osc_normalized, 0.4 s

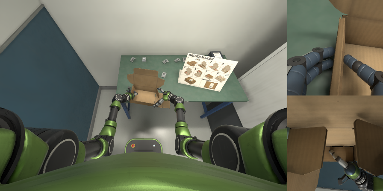R 543 -105 46, 18 83 -53, -98 16 -8, 126, tips 0 -95 132, 12 93 134, -12 94 133. L 603 113 33, 74 -9 -67, -12 -99 0, 14, tips 0 22 143, 12 -9 145, -12 -10 145. Base. Head 0 62. Camera 98 0 912, 47 0 -88, 0 -100 0

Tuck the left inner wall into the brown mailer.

[0.000, 0.000, 0.000, 0.000, 0.000, 0.000, -1.00, 0.000, 0.000, 0.000, 0.000, 0.000, 0.000, 0.000, 0.000, 0.000, 0.000, 0.000, 0.000, 0.000, 0.000, 0.000, 1.00, 0.000, -0.156, -0.065, 0.000, 0.129, -0.065, 0.000, 0.116, -0.060, 0.000, 0.000, 0.000, 0.000, 0.000]
